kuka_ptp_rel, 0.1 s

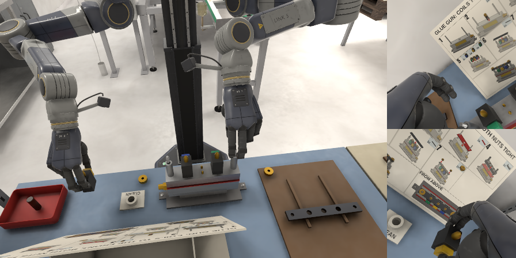R joints 71 82 -99 102 56 -52 41, 521 -309 974, 2 0 -100, 100 1 2, 40, tips 15 18 124, 24 73 125, 7 74 125, -10 41 57, -22 41 51. L joints 30 98 -93 98 61 -73 73, 543 73 1065, 2 1 -100, -100 3 -2, 50, tips 15 -15 124, 24 -78 126, 6 -81 126, -10 -41 66, -22 -39 59. Torso joints 631. Base. Camera 920 -44 1483, -72 5 -69, 11 99 -4

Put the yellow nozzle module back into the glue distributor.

R: PTP_REL {A1 -2.49, A2 1.15, A3 1.56, A4 1.55, A5 -0.08, A6 -2.89, A7 3.26}
R: GRIP(25.5)
R: SET_ring({ring_x -0.9, ring_y 1.5, ring_z -1.2})
L: PTP_REL {A1 2.82, A2 -0.55, A3 -0.59, A4 -0.91, A5 0.25, A6 2.48, A7 -3.04}
L: GRIP(44.6)
L: SET_thumb({thumb_x 0.0, thumb_y -2.7, thumb_z 0.0})
L: SET_index({index_x 0.0, index_y 3.8, index_z 0.0})
L: SET_middle({middle_x 0.0, middle_y 3.5, middle_z 0.1})
SET_torso({t1 0.9})
